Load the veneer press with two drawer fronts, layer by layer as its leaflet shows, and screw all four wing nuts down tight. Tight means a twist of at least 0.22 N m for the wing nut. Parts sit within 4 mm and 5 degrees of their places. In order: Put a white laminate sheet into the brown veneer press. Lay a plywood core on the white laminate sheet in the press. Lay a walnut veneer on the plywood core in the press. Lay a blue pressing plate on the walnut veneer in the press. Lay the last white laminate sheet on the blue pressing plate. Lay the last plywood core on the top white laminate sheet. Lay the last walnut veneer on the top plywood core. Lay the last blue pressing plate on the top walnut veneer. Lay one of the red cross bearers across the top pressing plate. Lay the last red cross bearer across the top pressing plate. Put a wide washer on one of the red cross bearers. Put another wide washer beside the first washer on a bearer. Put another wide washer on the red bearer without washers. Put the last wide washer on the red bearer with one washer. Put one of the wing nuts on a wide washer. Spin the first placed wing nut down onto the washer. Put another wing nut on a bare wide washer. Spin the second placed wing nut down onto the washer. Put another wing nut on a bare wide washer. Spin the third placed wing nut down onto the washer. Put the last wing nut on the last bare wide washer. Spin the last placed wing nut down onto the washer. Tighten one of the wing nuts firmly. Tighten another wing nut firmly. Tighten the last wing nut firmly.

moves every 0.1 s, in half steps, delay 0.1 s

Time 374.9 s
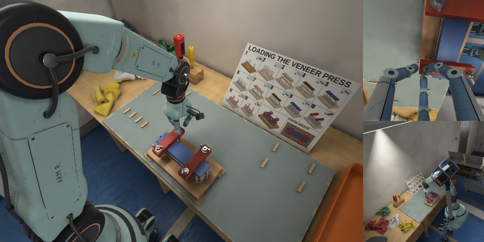C552 R487644359500600500407500464024t500480647i518508647m482511647e450526303

R500500498500518500500i498503500
R500500498500518500500i498504500m501499500
R500500500500518500500
R500500500500518500500
R500500498500518498500i498504499
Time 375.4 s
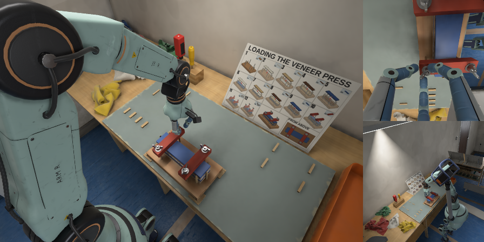C552 R487644359500600500402500478024t500480647i518508647m482510647e450526303

R500500498500518498500i498505499m501499499
R500500498500518500500m501498499
R500500498500518500500
R500498498500518500500i498504500
R498498498500518500500
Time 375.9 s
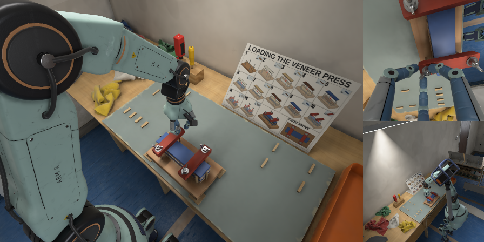C552 R488644358500600500400500495024t500480647i517510646m482510647e450526302

R500500498500518500500i498504501
R500500500500518500500
R498500500500518500500
R498500498500518500500
R500500498500518500500i499503500
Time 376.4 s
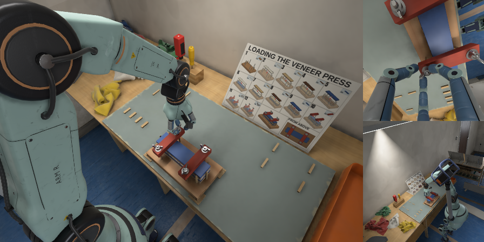C552 R488644358500600500401500512024t500480647i517511647m482509646e450526302

R500500500500520500500m502500500
R498500500500520500500
R498500498500518500500i499502500
R498500498500518500500
R498500498500518500500
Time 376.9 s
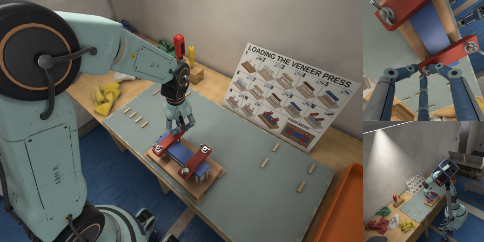C552 R487644357500600500405500531024t500480647i517510647m483510647e450525302

R500500498500518500500m501499499
R500500500500518500500
R498500500500518500500
R498500498500518500500
R500500498500518500500
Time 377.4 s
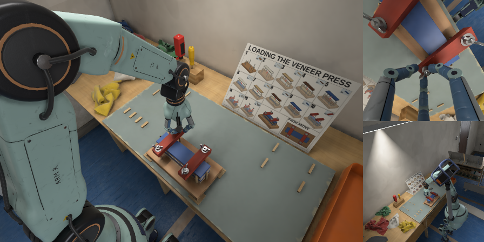C552 R487644357500600500410500544024t500480647i517510647m483510646e450525302

R500500500500518500500
R498500500500518500500
R498500498500518500500m500498499
R498500498500518500500i499504500m500498500
R498500500500518500500
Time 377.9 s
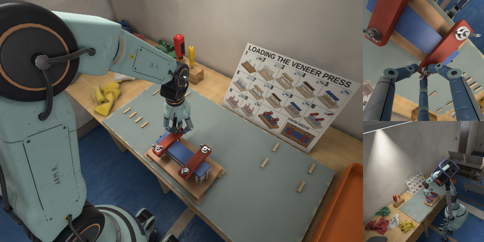C552 R487644356500600500419500559024t500480647i517510646m482510646e450525301

R498500500500518500500
R500500500500520500500
R500500500500520500500
R498500498500518500500i500504501
R498500498500518500500m501499500
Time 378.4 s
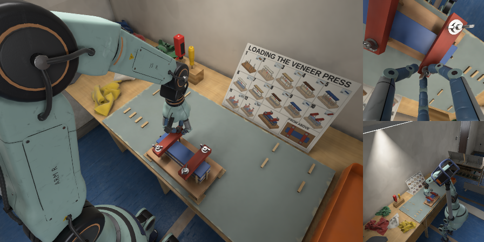C552 R487644356500600500431500572024t500480647i517510646m483510647e450525301

R498500500500518500500
R498500500500518500500
R498500500500518500500m501499499
R498500498500518500500
R498500498500518500500
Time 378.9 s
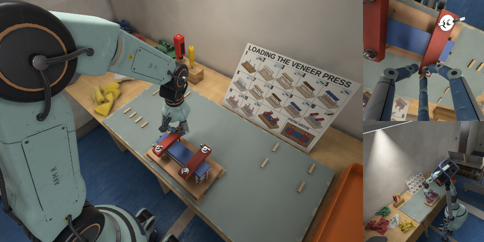C552 R486644356500600500444500583024t500480647i517510647m483510647e449525301

R498500500500518500500
R498500500500518500500
R498500500500518500500i501503500
R498500500500518500500m502499499
R498500500500518500500
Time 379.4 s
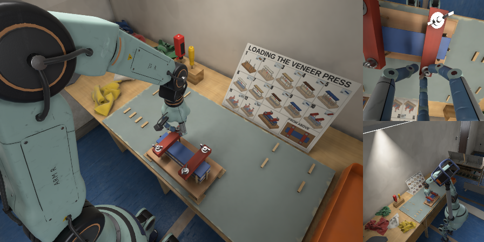C552 R486644356500600500458500591024t500480647i517510646m482510647e449525301

R498500500500518500500
R498500500500518500500
R498500500500518500500
R498500500500518500500m502498500
R498500500500518500500i501504501
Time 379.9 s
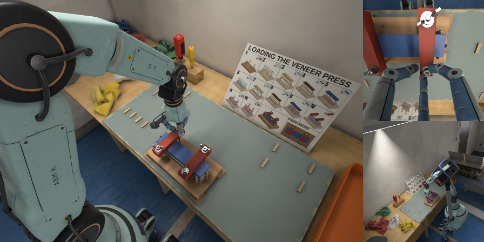C552 R486644356500600500474500597024t500480647i517510646m483510646e449525301

R498498500500518500500
R498500498500518500500
Rm501498499
R500500500500504500500
Ri500503501
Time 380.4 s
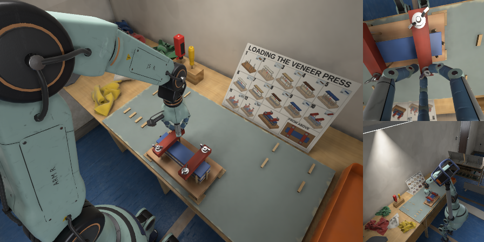C552 R485644355500600500487500599025t500480647i518511647m483510647e449525300

hold
R500500500500492500500m502498499
R502500502500452500500m502498498
R507500503500408500500
R509500506500386500500i500500499m501499499
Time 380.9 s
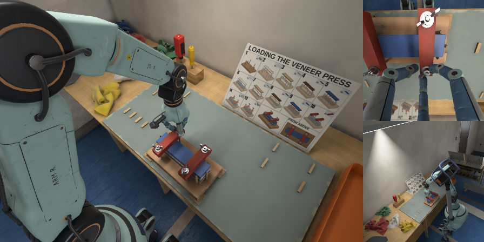C552 R486644356500600500463500593024t500480647i517513647m484509646e449525300

R507500507500384502500i500498500m499501501
R506498509500382502500i500497499
R504494509500384500500
R501486508500400498500
R501480506500418500500
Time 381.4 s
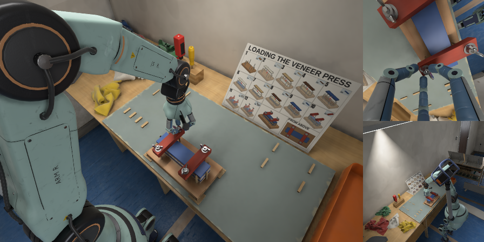C552 R487643358500600500401500512023t500480647i517510646m483510646e450525302

R501478504500444500500
R501478504500472500500
R498484502500530500500
R498488500500582500500
R496490499500606500500
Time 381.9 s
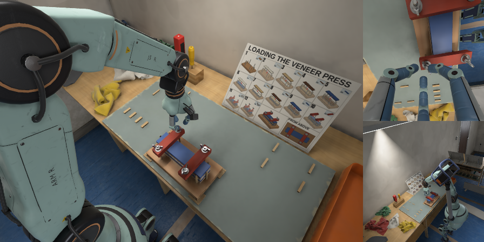C552 R487638359500600500400500497023t500480647i517510646m483510646e448524300

R496490499500612500500
R494494499500612500500
R494498499500610498500
R494502499500610498500
R494504499500612500500
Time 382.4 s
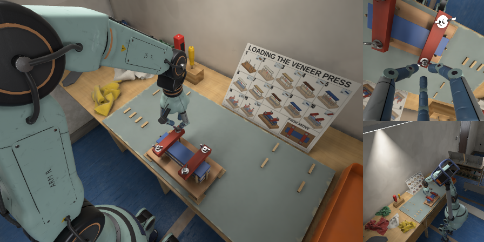C552 R486636358501600500456500590023t500480647i517510646m483510646e447524298

R495506497500610500500
R498508498500604500500
R500506500502564500500
R500502500502524500500
hold
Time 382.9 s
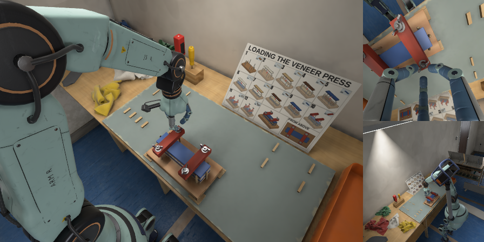C552 R485638358500600500524500597023t500480647i517510646m483510646e447524299

hold
hold
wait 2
R500504490500468500500
R503508481498436500500
R504510487498426500500
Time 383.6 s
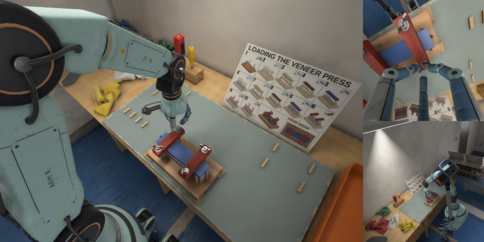C552 R485638357500600500508500600023t500480647i517510646m483510646e447524298

R506510497500430500500
R504514499500456500500
R500520500
R498522500500502500500
R498518500500518500500
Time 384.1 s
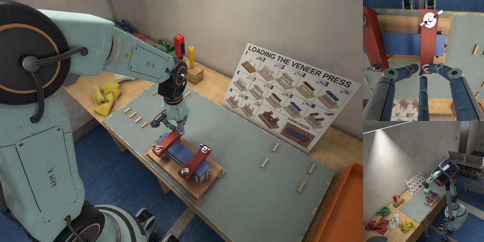C552 R486643356500600500469500595023t500480647i517510646m483510646e449525300

R496510499500556500500
R492504499500594500500
R490500502500614500500
R491500504500616500500m500499500
R493500505502616500500i499503501
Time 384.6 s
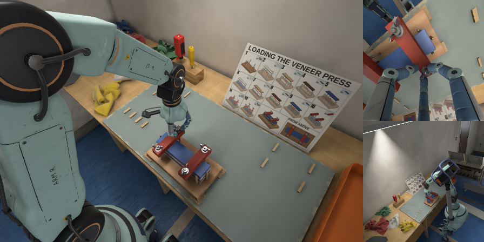C552 R484644356500600500548500588024t500480647i518508646m482511647e449525300

R493502505502602498500m500498500
R498500500500522500500
R505500495498432500500i499504500
R509498494500390500500m501497499
R509494496500384502500i501500500m501499500
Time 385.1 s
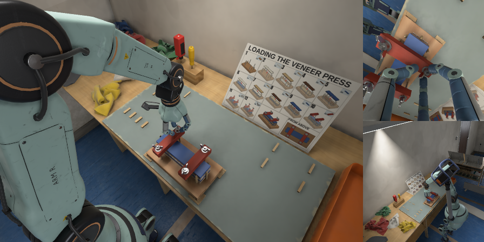C552 R484644356500600500553500585024t500480647i517511647m482510647e448525300

R510488498498382502500m501500500
R510482500498382500500i501498500m500501500
R509482503500384500500i500499500
R509484505500382500500
R507490507500386500500
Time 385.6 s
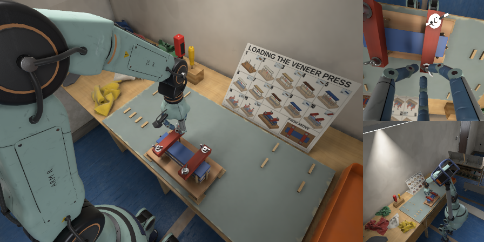C552 R487640356500600500440500580024t500480647i518510647m483510647e448524299

R505496507500390500500
R504500509498392500500
R504502509498390500500
R502502510500392502500
R499500508500392502500
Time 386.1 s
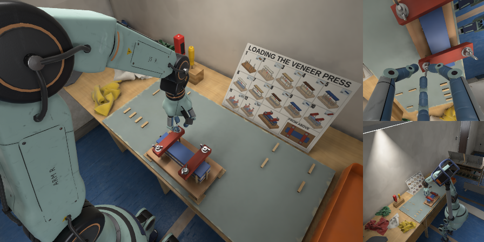C552 R488639358500600500400500490024t500480647i517510647m483510647e449525300

R497500507500390500500
R495502507500398500500
R497510505500436500500
R498518502
R500520500500502500500
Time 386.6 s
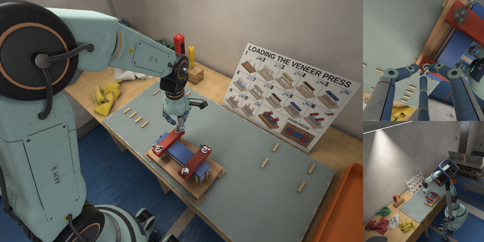C552 R487641360500600500429500429024t500480647i517510647m483510647e449525302

R500518500500518500500
R501512496500554500500
R503504491502590500500
R503500491502608500500
R502502489500614500500i499503500
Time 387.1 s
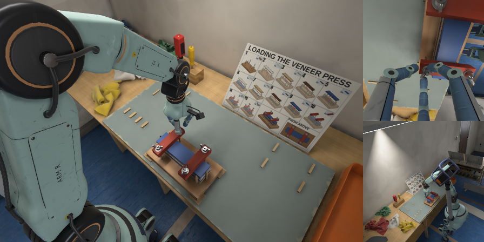C552 R487644359500600500405500470025t500480647i518508646m482511647e450526303

R500502490500610498500
R497500492500612498500i499504500m502498499
R495500493500612500500
R495500493500612500500i499505500
R493500495500612500500i499505501
